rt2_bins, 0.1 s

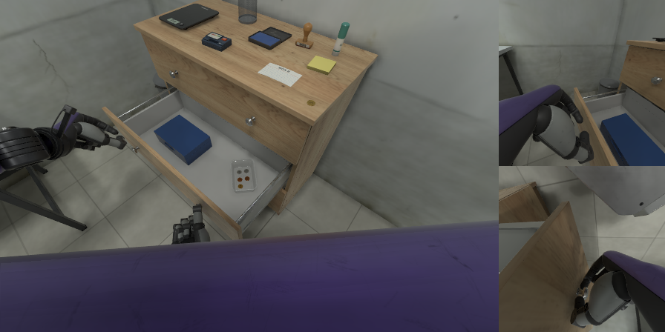R 502 181 482, 96 5 29, 27 26 -93, 10, tips 29 57 195, 30 109 197, 11 79 109, -18 75 98, -39 73 89. L 762 481 622, 38 -45 -81, -74 -67 2, 12, tips 29 -55 195, 30 -110 197, 11 -76 128, -17 -70 113, -37 -68 102. Camera 187 -5 1226, 55 -4 -84, -7 -100 0

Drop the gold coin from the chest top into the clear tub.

0 128 128 128 128 128 128 255 128 128 128 128 128 128 128 128 128 128 128 128 128 128 128 125 121 145 131 132 126 230 128 128 128 128 128 128 128 128 128 128 128 128 128 128 128
